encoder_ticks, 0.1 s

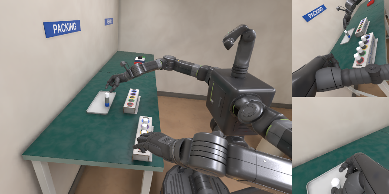R joints 99 39 -93 89 42 -64 125, 701 -184 927, 49 42 -77, 66 -75 0, 27, tips 15 18 124, 15 75 126, 6 44 74, -10 40 66, -21 39 59. L joints 39 100 -28 111 134 -50 -46, 421 360 967, 16 -19 -97, -63 74 -24, 76, tips 116 9 52, 23 -81 105, 4 -84 112, -13 -79 106, -32 -103 103. Torso joints 201. Base. Camera 479 712 1366, -2 -89 -46, -99 -3 10
3173,2491,995,3055,2531,1320,3472,27,15,18,124,15,75,126,6,44,74,-10,40,66,-21,39,59,2496,3189,1732,3314,3567,1480,1530,76,116,9,52,23,-81,105,4,-84,112,-13,-79,106,-32,-103,103,201,0,0,2048

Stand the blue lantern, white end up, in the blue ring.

3153,2472,993,3034,2511,1333,3483,20,15,22,124,15,68,126,6,44,74,-10,40,66,-21,39,59,2495,3189,1732,3314,3567,1480,1530,77,116,9,52,24,-81,105,4,-83,112,-13,-79,105,-33,-104,103,201,0,0,2048
